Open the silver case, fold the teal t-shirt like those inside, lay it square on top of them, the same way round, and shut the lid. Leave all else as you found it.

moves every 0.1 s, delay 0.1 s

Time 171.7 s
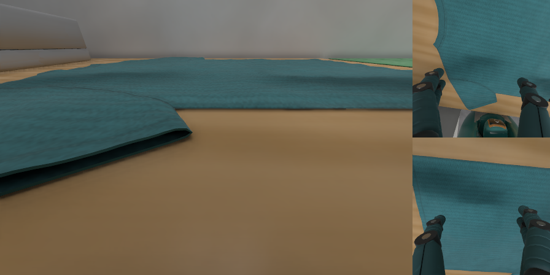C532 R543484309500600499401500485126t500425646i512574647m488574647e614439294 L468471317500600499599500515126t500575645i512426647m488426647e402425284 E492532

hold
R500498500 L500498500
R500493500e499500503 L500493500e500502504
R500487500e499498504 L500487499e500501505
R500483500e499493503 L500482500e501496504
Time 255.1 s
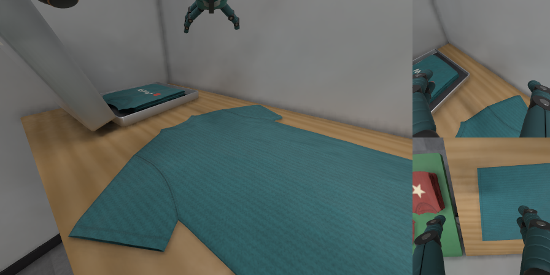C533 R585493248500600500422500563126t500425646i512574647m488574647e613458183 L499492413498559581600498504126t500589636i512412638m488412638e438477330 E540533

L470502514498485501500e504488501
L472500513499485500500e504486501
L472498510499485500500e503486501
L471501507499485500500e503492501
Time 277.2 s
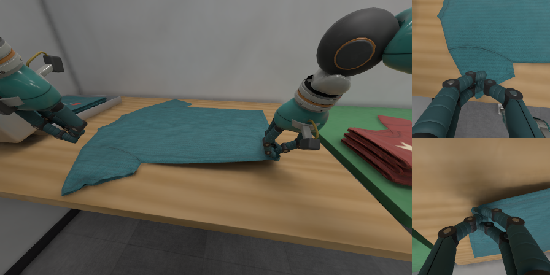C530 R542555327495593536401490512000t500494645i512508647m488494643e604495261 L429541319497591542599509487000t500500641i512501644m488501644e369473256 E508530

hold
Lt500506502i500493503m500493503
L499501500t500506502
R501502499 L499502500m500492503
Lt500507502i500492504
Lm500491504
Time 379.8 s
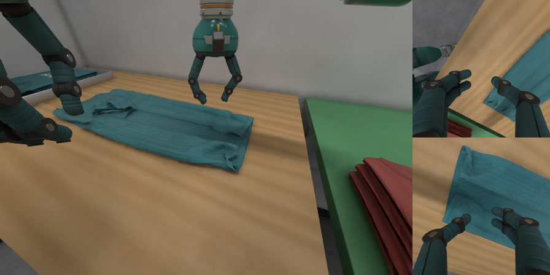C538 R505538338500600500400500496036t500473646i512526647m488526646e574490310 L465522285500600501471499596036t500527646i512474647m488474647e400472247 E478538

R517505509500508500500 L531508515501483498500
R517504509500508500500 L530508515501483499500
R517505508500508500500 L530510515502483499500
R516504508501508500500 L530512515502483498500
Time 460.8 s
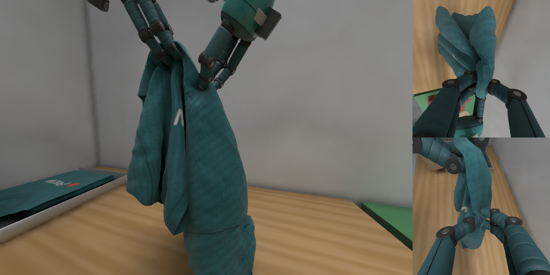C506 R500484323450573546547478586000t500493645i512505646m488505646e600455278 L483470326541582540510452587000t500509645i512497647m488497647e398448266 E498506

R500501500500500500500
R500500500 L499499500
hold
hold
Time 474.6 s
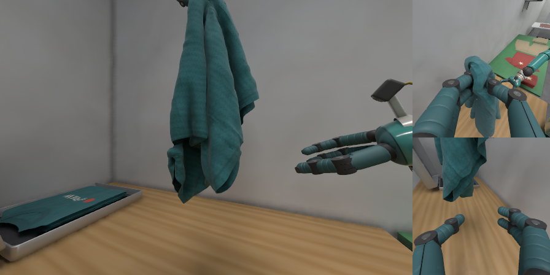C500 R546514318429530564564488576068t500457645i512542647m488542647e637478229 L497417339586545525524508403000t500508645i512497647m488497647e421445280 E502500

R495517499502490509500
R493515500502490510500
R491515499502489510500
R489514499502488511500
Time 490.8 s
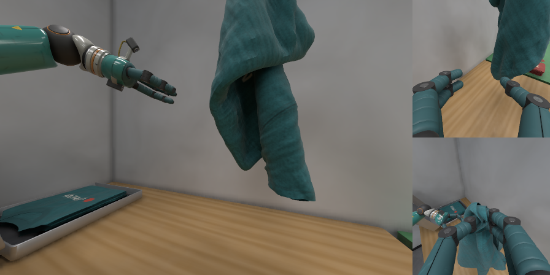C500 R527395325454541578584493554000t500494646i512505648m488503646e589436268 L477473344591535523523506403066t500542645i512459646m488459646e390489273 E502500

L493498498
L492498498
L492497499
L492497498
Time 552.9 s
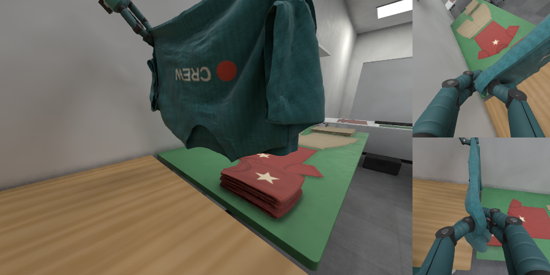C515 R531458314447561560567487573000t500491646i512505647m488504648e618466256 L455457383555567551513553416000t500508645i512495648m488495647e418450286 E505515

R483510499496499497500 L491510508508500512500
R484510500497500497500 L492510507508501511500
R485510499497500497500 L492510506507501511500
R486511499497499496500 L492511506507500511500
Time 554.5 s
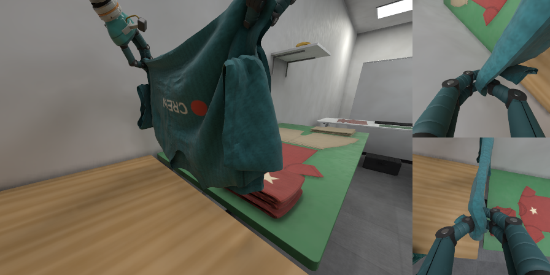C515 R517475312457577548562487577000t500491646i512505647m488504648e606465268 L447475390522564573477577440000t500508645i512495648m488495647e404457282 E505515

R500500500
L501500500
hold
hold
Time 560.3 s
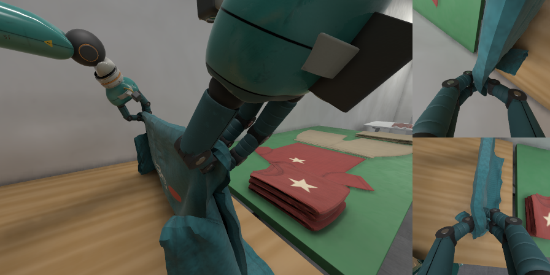C515 R503518288470582549574488566000t500491646i512505647m488504648e593486263 L444518382520573566444563447000t500508645i512495648m488495647e386469285 E515515

R506500503 L505499504 B495504500
R508499504 L507499505 B494506500
R508499505 L508500505 B493507500
R509500505 L508500506 B492508500
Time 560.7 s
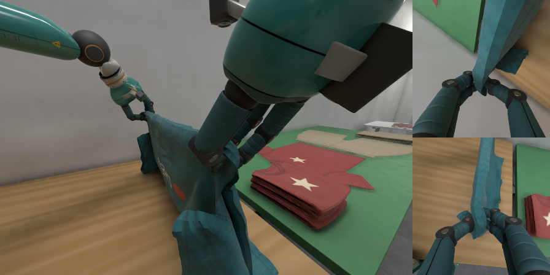C515 R505518290470582549574488566000t500491646i512505647m488504648e595486261 L447518384520573566444563447000t500508645i512495648m488495647e388470287 E515515

R510500506 L510500507 B491509500
R511499506 L512500507 B490509500
R513499507 L511500507 B490509500
R514500508 L512500508 B489510500
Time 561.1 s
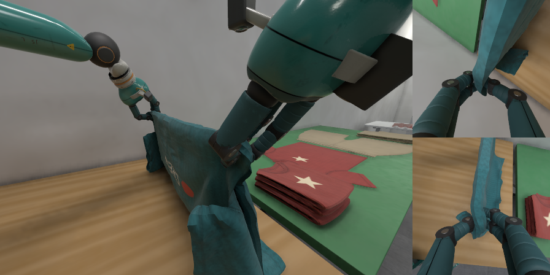C515 R510518293470582549574488566000t500491646i512505647m488504648e600486258 L451518387520573566444563447000t500508645i512495648m488495647e393471290 E515515

R513500508 L513500509 B489511499
R513500508 L513500509 B488511499
R514500508 L513500509 B488512500
R515500508 L514500508 B488512500
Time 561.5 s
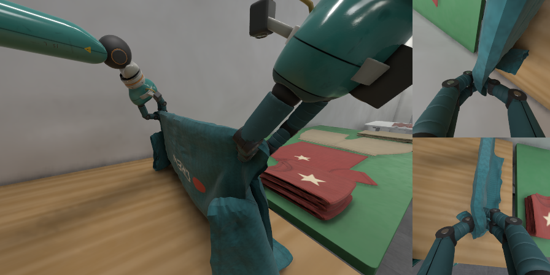C515 R516518297470582549574488566000t500491646i512505647m488504648e605486254 L458518391520573566444563447000t500508645i512495648m488495647e399472294 E515515

R515499509 L514500508 B488512500
R514500509 L513500509 B488511500
R514500508 L513500509 B488511500
R514500508 L514500509 B488511500
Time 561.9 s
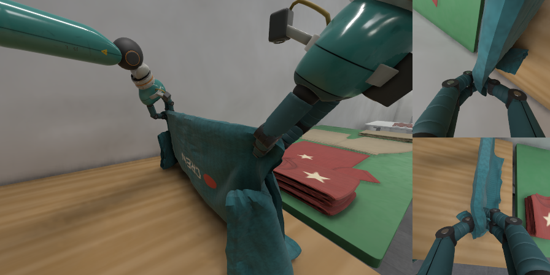C515 R521519300470582549574488566000t500491646i512505647m488504648e609486250 L463518394520573566444563447000t500508645i512495648m488495647e405473297 E515515

R513499507 L513500508 B489510500
R512500507 L512500508 B489510500
R513500507 L511500508 B490510499
R511500506 L511500507 B491509499
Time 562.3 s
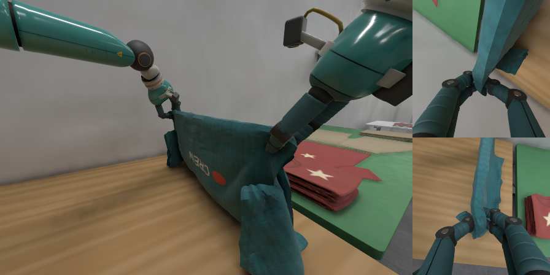C515 R527518304470582549574488566000t500491646i512505647m488504648e612486247 L468518398520573566444563447000t500508645i512495648m488495647e412474299 E515515

R510499506 L509499506 B492508500
R509500506 L508500506 B492507500
R508500505e504495496 L508500505 B493506500
R507500503e504495496 L507500504 B494505500
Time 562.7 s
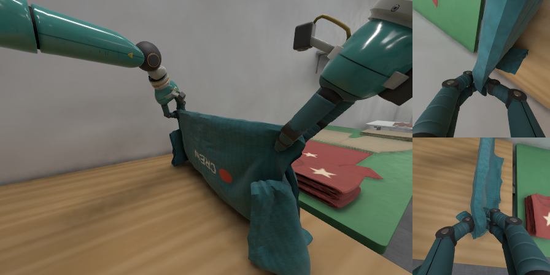C515 R531518307470582549574488566000t500491646i512505647m488504648e614485245 L472518400520573566444563447000t500508645i512495648m488495647e417474301 E515515

R506499502e503498497 L505499503 B496504500
R504500502 L504500503 B497503500
R503500502 B498503500
L501500502
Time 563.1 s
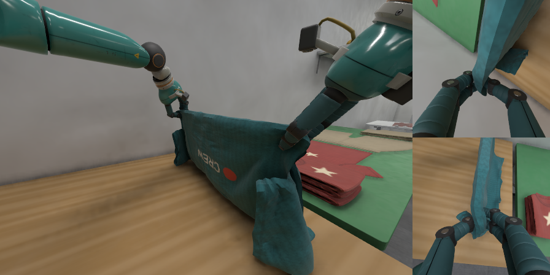C515 R533518308470582549574488566000t500491646i512505647m488504648e615484245 L474518401520573566444563447000t500508645i512495648m488495647e419474302 E515515

L500499501500499500500
hold
R501500500
hold
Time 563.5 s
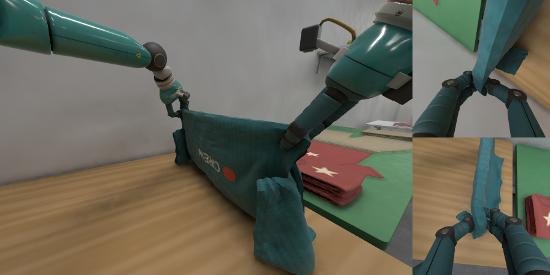C515 R533518308470582549574488566000t500491646i512505647m488504648e615484245 L474518402519573566444563446000t500508645i512495648m488495647e420474302 E515515

hold
R500500500
L500500500 E497502
E480513
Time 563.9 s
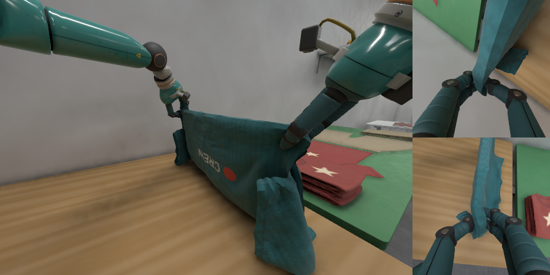C516 R532518308469582549574488566000t500491646i512505647m488504648e615484246 L473518401519573566445563446000t500508645i512495648m488495647e419474301 E515515

E457529
E440540
E444537
hold
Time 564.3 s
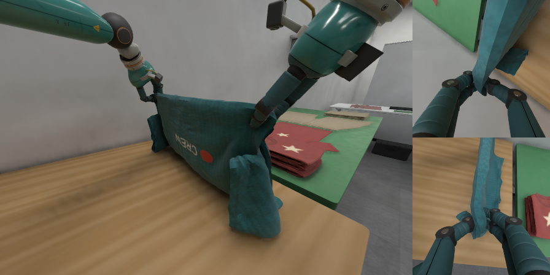C524 R514515313459582541558488581000t500491646i512505647m488504648e609481270 L436515391504573569458563435000t500508645i512495648m488495647e406471282 E502524

hold
hold
hold
hold
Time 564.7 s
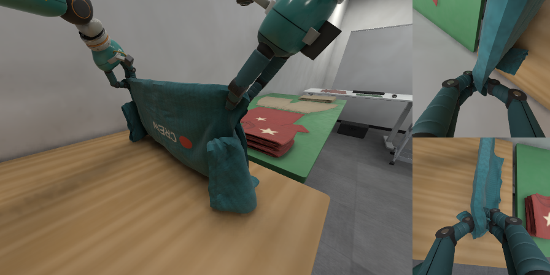C525 R511515314458582539555488583000t500491646i512505647m488504648e607481274 L430514389501573569460563434000t500508645i512495648m488495647e404470278 E500525

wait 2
R497503497 L497502496500499500500
R493507493500500499500 L495506493499498500500
R490511491 L492511490499498501500
R489513491499500499500 L492513489499498501500
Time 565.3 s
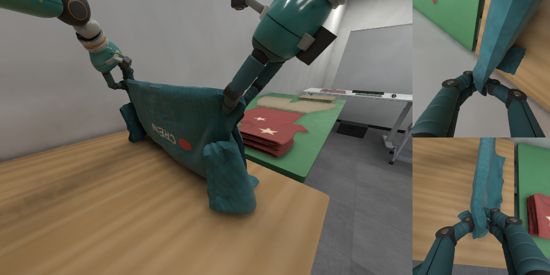C525 R508518311459582539555488583000t500491646i512505647m488504648e605482275 L428517385499573568461562432000t500508645i512495648m488495647e401471277 E500525

R489515489499499499500 L491515488498498501500
R488515489499499498500 L490517487498497500500
R487517488 L489518486498497501500
R485517487499500499500 L488518486498497501500
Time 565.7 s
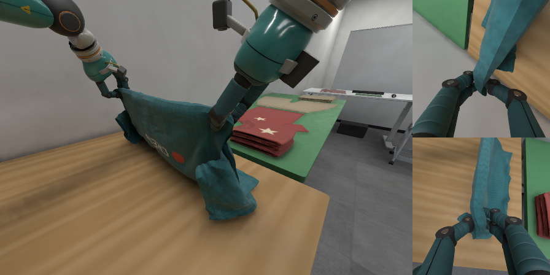C525 R504524307460584538553488584000t500491646i512505647m488504648e600487278 L424524380496575566464560429000t500508645i512495648m488495647e396472274 E500525

R485519486498500498500 L488518485498496501500
R484519485 L487519484497496501500
R484520485499499498500 L486520484497497501500
R484520484498499498500 L485520484497497501500
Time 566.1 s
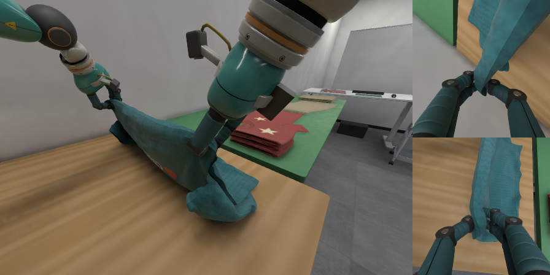C525 R497533300462585536553488584000t500491646i512505647m488504648e593492280 L419532373492577563467557425000t500508645i512495648m488495647e391474270 E500525

R484519484497499499500e483510505 L485520483497497501500
R484520483496499499500 L484521483497497501500
R484520483494499499500 L484520483496497502500
R484520483493499499500 L484519484496498502500
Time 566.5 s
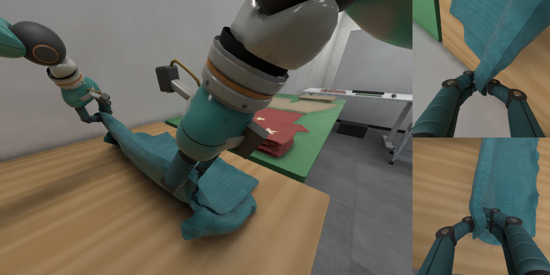C525 R489542292464589529551493586000t500491646i512505647m488504648e585497282 L411542365487580558469552420000t500508645i512495648m488495647e387476266 E500525

R484520483492499500500 L484519484496499502500
R484519483492499500500 L483520483495499503500
R484518483492499500500 L483518484496498503500
R485518484492499500500 L484518485496498502500
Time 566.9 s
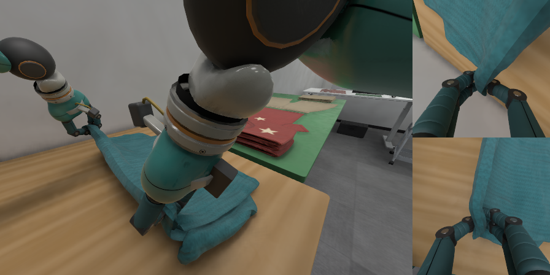C525 R483549286464591519550502587000t500491646i512505647m488504648e578504281 L404549359483583553469547417000t500508645i512495648m488495647e384478263 E500525

R486517484493499500500 L484518486496499502500
R486516484493499500500 L484516486496499502500
R487516485493499500500 L485515487496499502500
R488515485494499500500e488507498 L486514488497499502500
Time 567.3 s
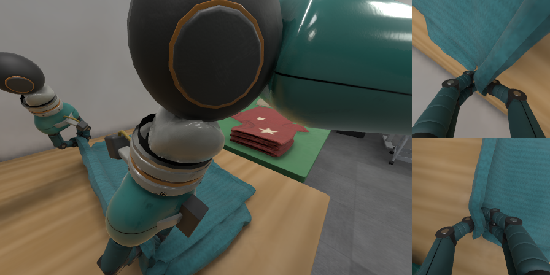C525 R478557279464593509549511587000t500491646i512505647m488504648e572509280 L398556353480585548469541414000t500508645i512495648m488495647e381479261 E500525

R489513487495500500500 L486513489497499502500
R489511488495500500500 L487512489497499502500
R491511489495499499500 L488511491497499501500
R493509490496499500500 L490509493498499501500
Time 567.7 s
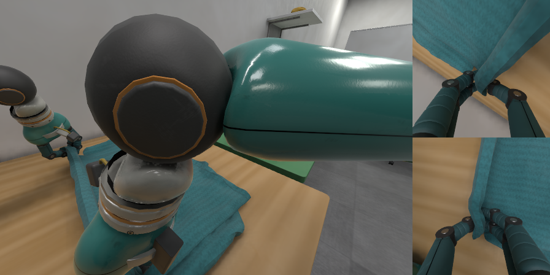C525 R473562273465594501549517586000t500491646i512505647m488504648e568512279 L393562348478587544470537412000t500508645i512495648m488495647e380481259 E500525

R496505494 L494505496
R499502498499500500500
R500500500
hold
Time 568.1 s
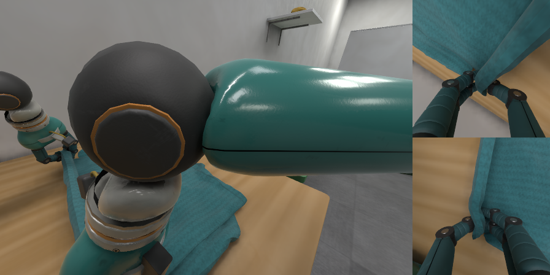C525 R472564272465594499548519585000t500491646i512505647m488504648e567513279 L391563347477587543470536412000t500508645i512495648m488495647e379481258 E500525

L500500500
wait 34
Rt500531481m500474485 Lt500472482i500526484m500524486
Rt500520488i500487492m500485491 Lt500482489i500515490m500514491
Rt500498497i500508498m500507497 Lt500504498i500493497m500493498
Rt500481500i500522500m500521499 Lt500520501i500480499m500478500
Rt500478501i500524501m500525500 Lt500524502i500476499m500476500
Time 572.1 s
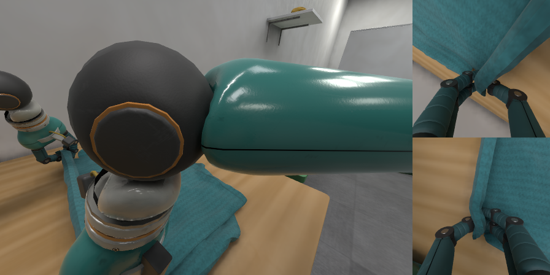C525 R472564272465594499548519585001t500490644i512509646m488507646e567513279 L391563347477587543470536412000t500509643i512492646m488492646e379481258 E500525

Rt500480501i500520501m500522501 Lt500520502i500479500
Rt500492500i500508500m500510500 Lt500508501i500490500m500492500
Rt500499500m500503500 Lt500502500i500497500
Ri500499500
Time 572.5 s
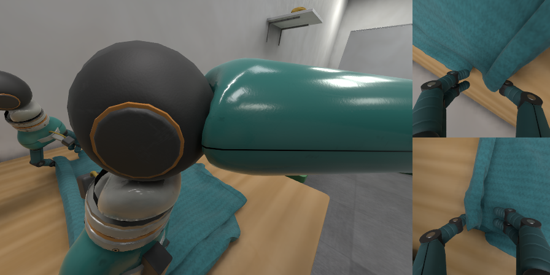C525 R472563271465594499548519585044t500469645i512530647m488530646e567513279 L391563347477587543470536412043t500531646i512470646m488471646e379481258 E500525

Rt500504499i500497499m500497499 Lt500499500
Rt500508498i500493499m500493499
Rt500509498i500492499m500492499
Rt500506499m500495499
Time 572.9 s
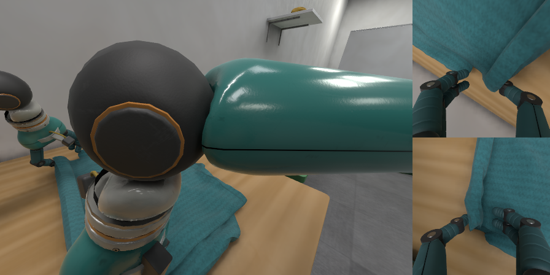C525 R472563272465594499548519585029t500477644i512524646m488523646e567513279 L391563347477587543470536412042t500530646i512470646m488471647e379481258 E500525

Rt500502500m500497500
Rt500500501
Rt500499501
Rm500500501
Ri500500501
R500498500t500499501 L500499500
R501490500 L500494500
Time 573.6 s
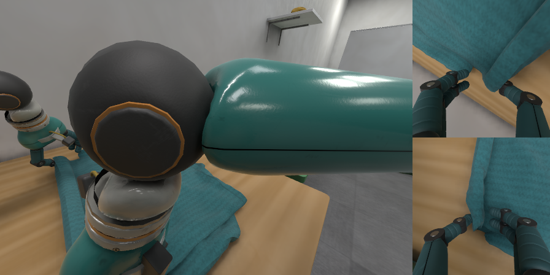C525 R472563272465594499548519585027t500477645i512522646m488522646e567513279 L391563347477587543470536412042t500530646i512470646m488471647e379481258 E500525

R501482500 L499487499
R502476500t500496500i500504500m500504500 L498482498499500500500
R503474500t500494500i500507500m500507500 L498480498
R504474501502498500500t500494500 L498478498500499500500
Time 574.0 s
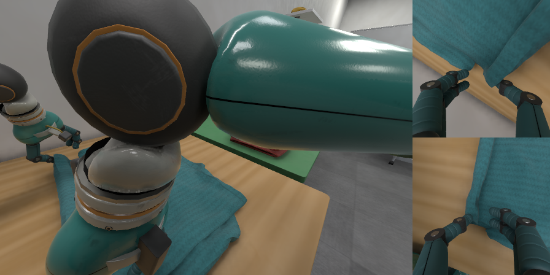C525 R473554272465594499548519586034t500473645i512525647m488525646e567509281 L390556346477587543470535411042t500530646i512470646m488471647e378477257 E500525

R504474501504496499500 L499477497500497499500
R506474504506495497500 L499476495501495497500
R509473507507495497500e501474510 L500475494501493496500
R512473510508494497500 L501476492501491495500
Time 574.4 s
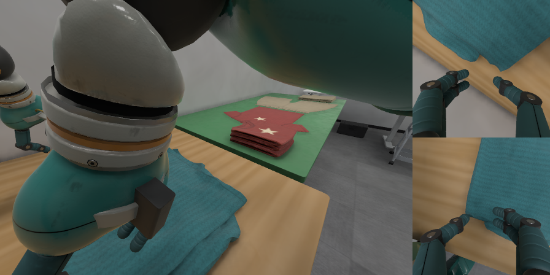C525 R476543273467594505543510590042t500470645i512529647m488529646e567500285 L390546344477588542477537410042t500530646i512470646m488471647e376472254 E500525

R514473514509494497500 L504475490502491495500
R517473518509494497500 L505474488502491495500
R520474520508494496500 L506476485501491495500
R522476524508493496500 L509477484501491495500
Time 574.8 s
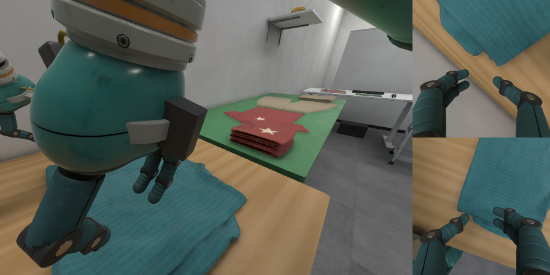C525 R482532280470594514536498593042t500470645i512529647m488529646e572490287 L392537340477588541490540409042t500530646i512470646m488471647e373467249 E500525

R523477527509493497500 L510477483501492495500
R525480528508494497500 L511479481501492495500
R527482530508495497500 L512480480502492495500
R527485531508495497500 L513481479501492496500
